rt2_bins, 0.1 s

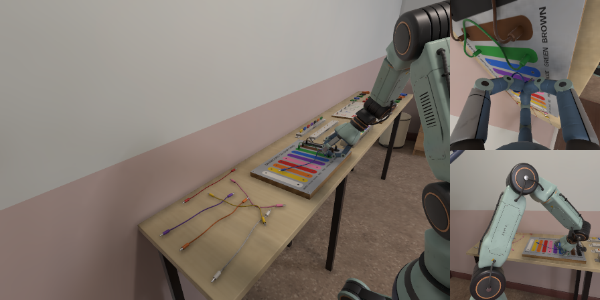R 365 -270 52, 55 31 -77, -69 69 -21, 2, tips 0 -10 134, 4 3 130, -10 7 134. Base. Camera 53 584 495, 66 -62 -42, -72 -69 -9

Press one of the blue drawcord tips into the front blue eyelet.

0 128 128 128 128 128 128 255 128 128 128 128 128 128 128 128 128 128 128 128
